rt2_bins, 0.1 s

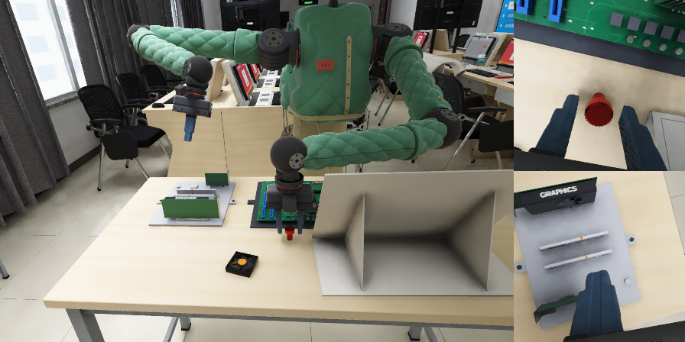R 516 -551 1010, 32 -23 -92, -14 -97 19, 0. L 777 -261 835, 0 1 -100, 10 99 1, 41. Base. Camera 1452 -335 1325, -90 -1 -43, 2 100 -5

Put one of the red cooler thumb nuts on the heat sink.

0 128 128 128 128 128 128 255 128 128 128 128 128 128 254 128 128 128
